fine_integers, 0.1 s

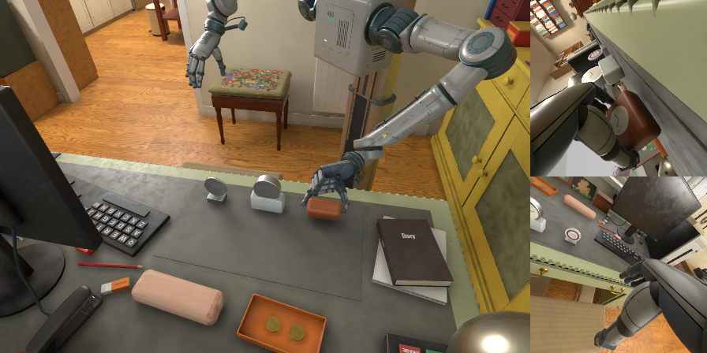R 580 -70 982, 0 0 -100, 93 37 0, 93, tips 15 -10 122, 21 103 119, 4 105 123, -13 105 119, -28 101 98. L 515 444 814, 67 70 -24, -72 69 0, 53, tips 13 3 122, 15 -98 120, 7 -32 71, -8 -28 65, -17 -31 57. Camera 912 853 1410, -37 -65 -66, -86 51 -3
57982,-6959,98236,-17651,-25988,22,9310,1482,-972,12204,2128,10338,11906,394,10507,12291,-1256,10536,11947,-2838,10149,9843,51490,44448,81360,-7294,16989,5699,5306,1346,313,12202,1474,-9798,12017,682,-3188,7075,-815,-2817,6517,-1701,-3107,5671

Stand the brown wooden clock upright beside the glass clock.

58034,-6944,98160,-17644,-25984,37,9310,1481,-970,12204,2128,10337,11907,393,10506,12291,-1256,10535,11947,-2838,10148,9843,50834,43823,80955,-7274,17040,5707,3840,1539,-1054,12316,1550,-8964,12176,679,-3186,7060,-826,-2819,6389,-1624,-3035,5763
